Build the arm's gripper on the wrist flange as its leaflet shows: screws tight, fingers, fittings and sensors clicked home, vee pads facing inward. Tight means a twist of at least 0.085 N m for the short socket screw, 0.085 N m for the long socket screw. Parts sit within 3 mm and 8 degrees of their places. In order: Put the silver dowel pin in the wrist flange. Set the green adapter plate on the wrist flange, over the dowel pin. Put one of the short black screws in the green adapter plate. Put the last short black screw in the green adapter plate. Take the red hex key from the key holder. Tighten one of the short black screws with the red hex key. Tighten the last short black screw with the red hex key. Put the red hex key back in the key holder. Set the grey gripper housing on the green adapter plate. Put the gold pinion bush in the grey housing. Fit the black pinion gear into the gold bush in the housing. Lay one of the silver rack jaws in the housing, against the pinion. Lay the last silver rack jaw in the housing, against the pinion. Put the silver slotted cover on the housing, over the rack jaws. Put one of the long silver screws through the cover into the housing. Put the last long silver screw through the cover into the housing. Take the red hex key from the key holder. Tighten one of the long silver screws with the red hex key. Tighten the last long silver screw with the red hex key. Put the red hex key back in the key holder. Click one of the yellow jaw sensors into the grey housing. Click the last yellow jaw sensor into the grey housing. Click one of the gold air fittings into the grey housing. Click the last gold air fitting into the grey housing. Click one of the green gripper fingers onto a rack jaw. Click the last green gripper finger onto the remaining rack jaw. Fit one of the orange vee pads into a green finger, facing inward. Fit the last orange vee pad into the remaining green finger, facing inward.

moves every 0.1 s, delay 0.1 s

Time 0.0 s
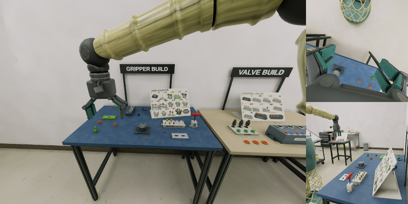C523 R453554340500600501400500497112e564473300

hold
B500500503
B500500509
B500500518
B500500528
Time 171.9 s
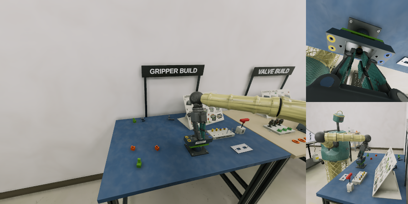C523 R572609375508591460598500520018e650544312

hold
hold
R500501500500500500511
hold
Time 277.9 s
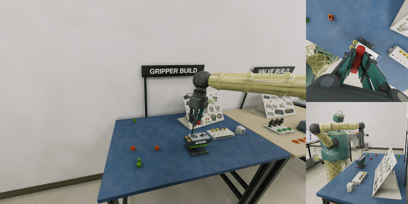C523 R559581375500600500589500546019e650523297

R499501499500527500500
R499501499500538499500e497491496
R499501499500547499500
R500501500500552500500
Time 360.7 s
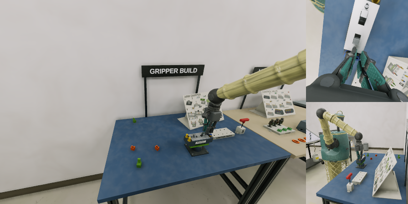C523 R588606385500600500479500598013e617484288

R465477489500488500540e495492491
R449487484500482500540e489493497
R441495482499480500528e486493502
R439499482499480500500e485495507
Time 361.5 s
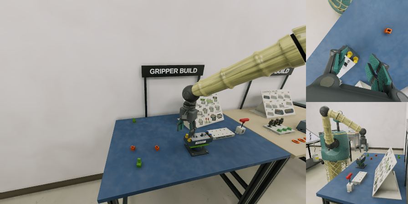C523 R544598372501600500433500574062e605479288

R438504482500479501500e477500517
R438503481500479501500e475500518
R438504481500478501500e473501520
R438506482500479501500e471503521
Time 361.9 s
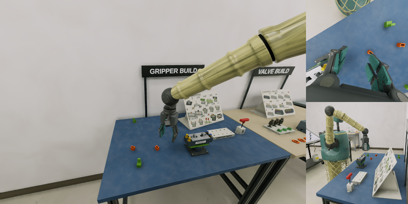C523 R514600363501600501411501545062e590478298

R439510482499480501500
R441515482499480501500
R447524484500481501500e464510527
R456532487500485501500
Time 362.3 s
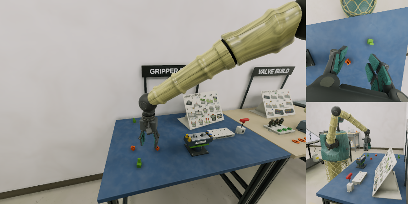C523 R491605356501600500402501520062e578479305

R473533492499491502500
R488528496500496502500
R497519498
R499510499
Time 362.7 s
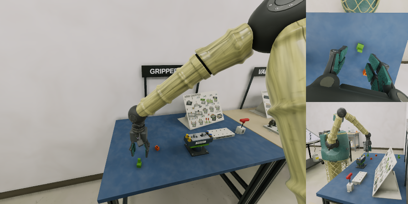C523 R481619353500600500400500508062e564484315

R499504500500500500500
hold
hold
hold
R501500500
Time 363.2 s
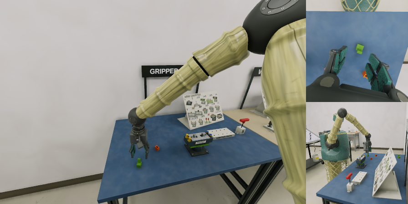C523 R481620353500600500400500508062e564484315

Re504502502
hold
hold
hold
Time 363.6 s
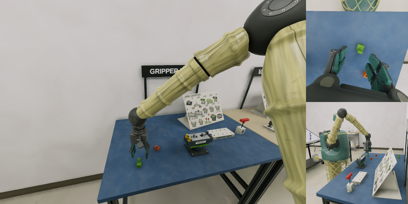C523 R481620353500600500400500508062e565484315

R497509498500503500470
R496517498500506500500
R497519499500505500500
R499517499
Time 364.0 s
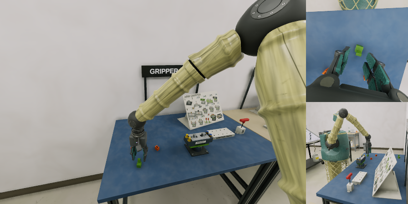C523 R480625352500600500401500513036e561485316

R500512499500500500500
R500506500
hold
R500501500
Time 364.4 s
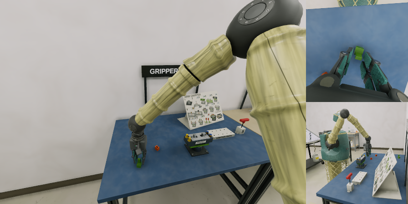C523 R480629352500600500401500514032e557486318

R500500500500500500468
hold
hold
hold
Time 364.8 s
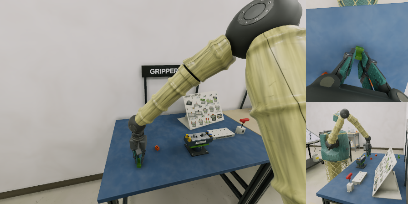C523 R480629352500600500401500514015e557486318

hold
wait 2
R502486500500499500500e513497496
R506470501500496500500e526494490
R518458504500489500500e544494487
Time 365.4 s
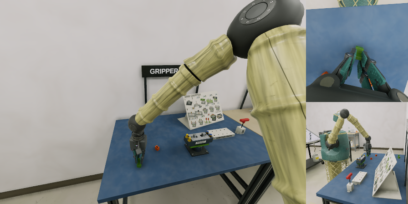C523 R481627352500600500401500513015e560486317

R532454509500481500500
R544460513499473500500
R552468515499468500500e574516492
R556475516500466500500e574523493
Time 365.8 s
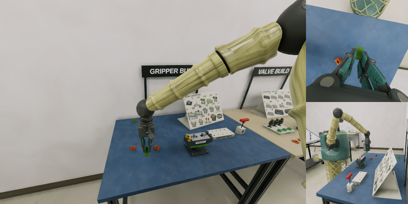C523 R496607357500600500402500480015e592487311

R559479516500464499500e571527490
R560482516500464499500e566530488
R560483516500463499500e562532485
R560484516500463499500e556532484
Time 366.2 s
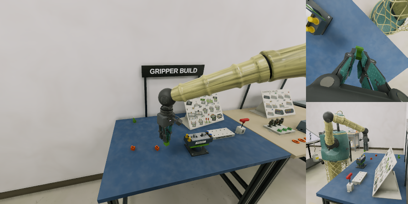C523 R519598363499600500422500437015e616497307

R560484517500463499500e551533483
R559484517500463499500e545532482
R559486517500463499500e541532481
R558491516500464499500e536531483
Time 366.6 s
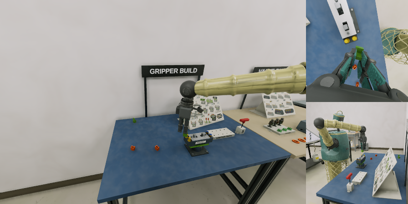C523 R545591370499600500468500405015e640512299

R554497515500466499500e532530485
R540508511500475499500
R523516506500486499500
R509514503500493499500
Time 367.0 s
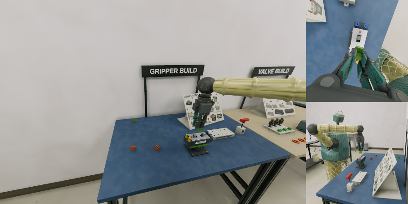C523 R569591377499600500517500401015e654526292

R502509501
hold
hold
hold
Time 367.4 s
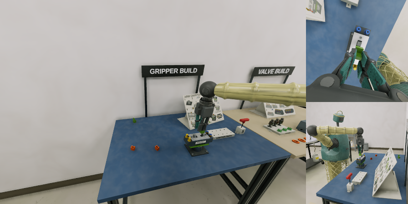C523 R570594377500600500521500402015e655527293

hold
R499500500
R499500500
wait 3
R505501502
R510502504
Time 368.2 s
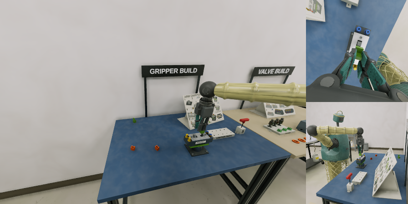C523 R571594378500600500521500402015e655527292

R510504503
R506506502
R501505501
R499504500
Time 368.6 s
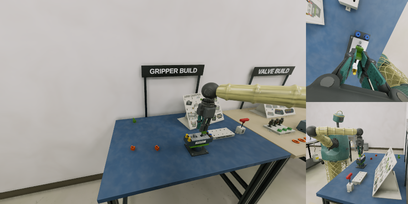C523 R574596379500600500521500402015e656529292

R500503499
R500504499
R500504500
R499504500
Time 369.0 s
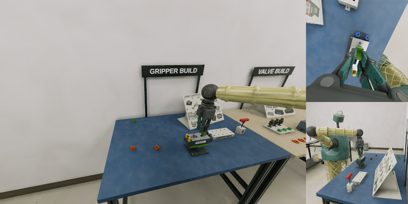C523 R574598379500600500521500402015e656529292

hold
hold
hold
R500505500
R499511500e502506503
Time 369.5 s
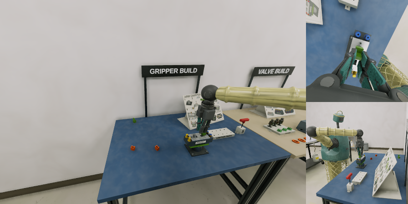C523 R574599379500600500521500402015e657530292

R499511500
R499509500500499500500
R500510500
hold
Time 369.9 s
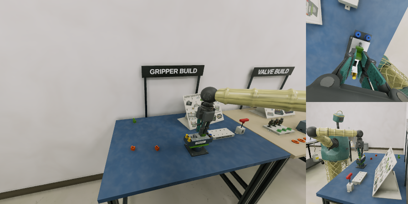C523 R574601379501600501521501402015e657531293

hold
R500505500
R500501500
R499499500
R499497500
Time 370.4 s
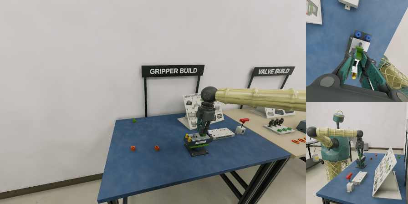C523 R574601379500600500521500402015e657530293

hold
hold
R500497499
hold
hold
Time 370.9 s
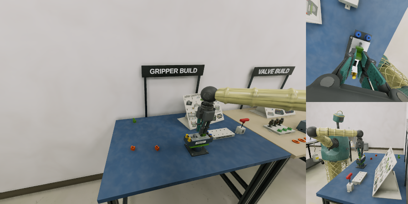C523 R574601379500600500521500402015e657530292

R500497500500500500511
hold
hold
hold
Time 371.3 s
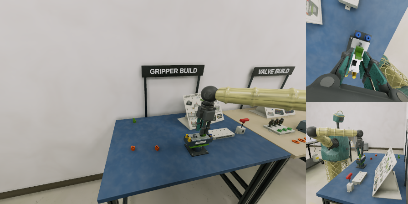C523 R574600379500600500521500402026e657530292

R499501500
hold
hold
hold
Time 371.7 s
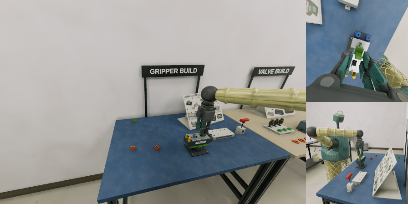C523 R574600379500600500521500402026e657530293

R499488500
R497476501500500500536
R485472508500498500500e488487508
R471477517500496500500e477484521
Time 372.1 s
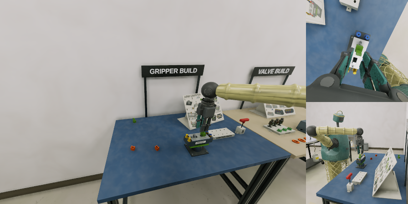C523 R573594380500600500522500402036e656528292

R460489525500494499500e467483532
R452499530500493500500e461485539
R449506531500492500500e458489541
R447510532501492500500e457493541
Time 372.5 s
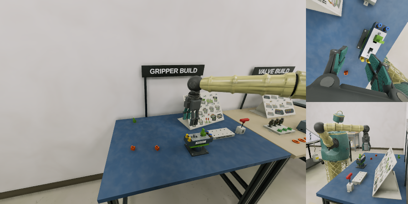C523 R555590391500600500531499405062e642521305

R447512532501492501500e457498540
R448512531501492501500e456501538
R448512531501492500500e454503537
R448511531501492500500e453506535
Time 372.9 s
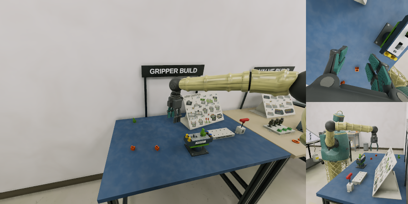C523 R532594405501600500543499410062e622519323

R447511532501492501500e452508533
R448512532501492501500e452511531
R449512532501492501500e451513529
R449512531501492501500e450516527
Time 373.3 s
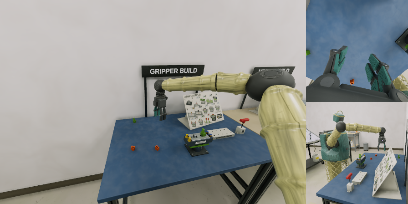C523 R506600421500600499555499416062e594524342

R449512531502492500500e448518525
R448512531502492500500
R449512532501492501500
R449511532501492501500
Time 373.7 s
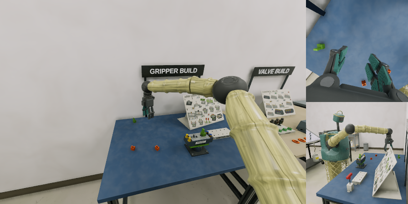C523 R483605434500600499565499424062e569533352

R450512532502492500500e439528515
R450514531502492500500e436533513
R453517529501493500500e435535508
R457519527502494500500e436536504
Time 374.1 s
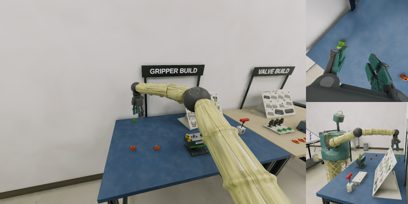C523 R464610446500600499572499431062e548543357

R469520519502495500500
R483518511502497500500
R494512505
R499508502
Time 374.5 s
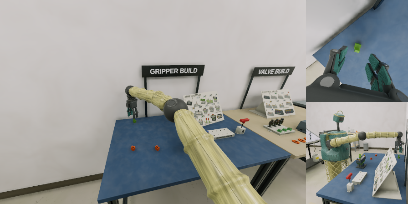C523 R452619453500600500576500435062e525558358

hold
hold
hold
hold
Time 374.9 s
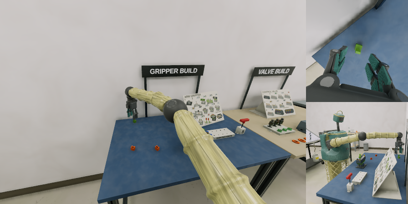C523 R452620453500600501576500436062e526558358

R501500500
hold
hold
hold
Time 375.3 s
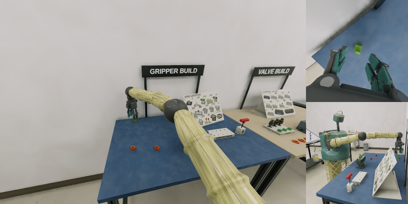C523 R453620453500600501576500435062e526558358

hold
R499509501499501500470
R499517501
R499521501500501500500
R501517500
